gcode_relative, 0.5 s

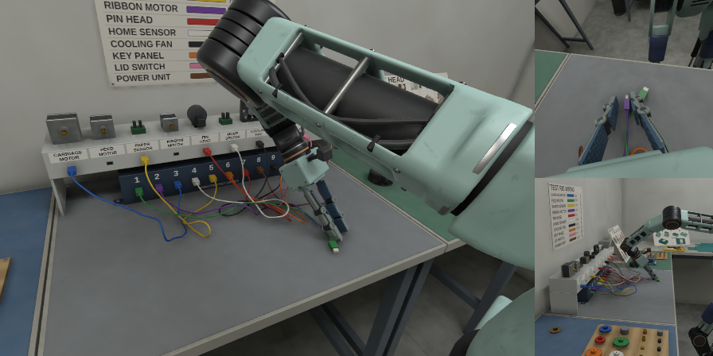R 410 -247 826, -62 -18 -76, -27 96 0, 26. Base. Camera 86 258 1263, 66 -58 -49, -63 -77 6

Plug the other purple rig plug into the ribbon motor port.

G91 G1 X0.0 Y0.0 Z0.0 A0.0 B0.0 C0.0 S0.0
